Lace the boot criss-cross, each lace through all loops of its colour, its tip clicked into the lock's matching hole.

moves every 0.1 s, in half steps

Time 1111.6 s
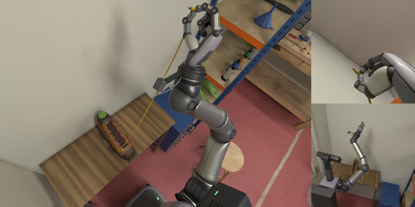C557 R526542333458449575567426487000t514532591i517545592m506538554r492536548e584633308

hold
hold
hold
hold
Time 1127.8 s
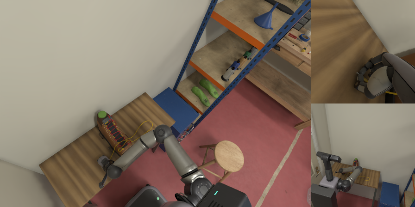C557 R466762296500600500427500569000t515531591i516544592m505537556r492535550e538685320

Rt500501500i500499500m500500501
Rt500499500i500501500m500500499
Rt500498500i500502500m500500499
Rt500496500i500504500
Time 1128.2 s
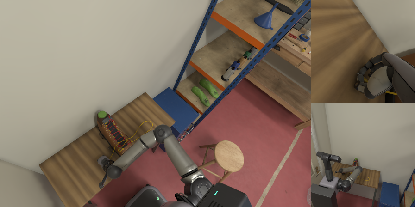C557 R466762296500600500427500569000t515530591i516545592m505537556r492535550e538685320

Rt500495500i499505500
Rt500498500i499506500m500500503r500499502
Rm500500504r500499504
Rm500500505r500499504
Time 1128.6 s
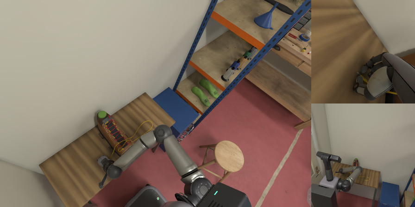C557 R466762296500600500427500569005t514527591i515552592m505537558r492534552e538685320

Rr500500503
Rm500500502
hold
Rm500500501r500500501
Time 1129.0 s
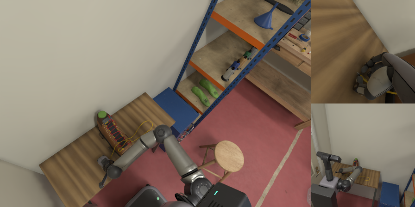C557 R466762296500600500427500569005t514527591i515552592m505537562r492534555e538685320

hold
hold
hold
R500498500
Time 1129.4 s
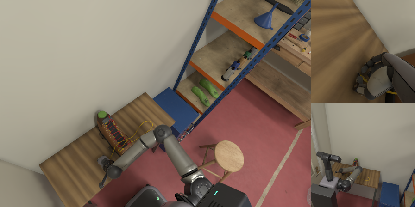C557 R466762296500600500427500569005t514527591i515552592m505537562r492534556e538685320

R505490503
R511480511
R520478520
R526482526
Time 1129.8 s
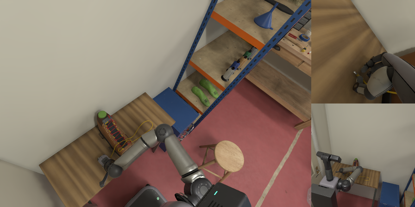C557 R467760297500600500427500569005t514527591i515552592m505537562r492534556e540683321

R523490521
hold
hold
hold
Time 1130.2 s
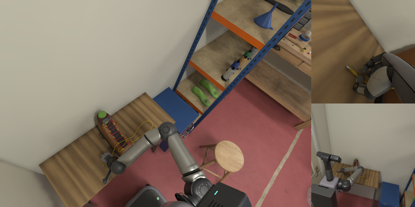C557 R470759300500600500427500569005t514527591i515552592m505537562r492534556e543682323

hold
R495504497500488500500
R489510495499478502500
R487518494499478502500
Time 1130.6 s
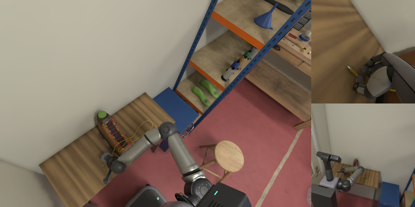C557 R469760300500600500423500564005t514527591i515552592m505537562r492534556e543682323

R491522495500482500500
R495518495
hold
hold
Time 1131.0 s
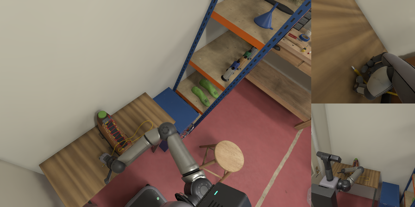C557 R468762300500600500420500559005t514527591i515552592m505537562r492534556e543683323

R501502498i499500500
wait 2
Rt500505500i500495500
hold
Ri501495500
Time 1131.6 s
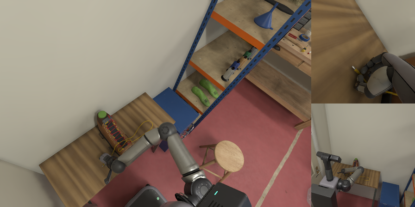C557 R468762300500600500419500559000t514531591i515548591m505537562r492534556e543683323

Rt500503499i500495500
Rt500503500
Rt500499500i500500501
Rt501502499i501497499m500500499r500500499
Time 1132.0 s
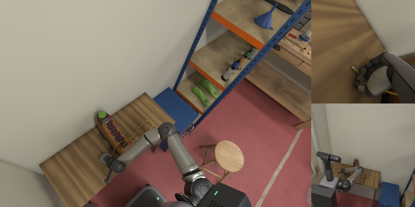C557 R468762300500600500419500559000t514532591i516546592m505537562r492534556e543683323

Rt501504498i501496498m500500497r500500497
hold
Rm500500497
Rm500500497r500500498
Rr500500498
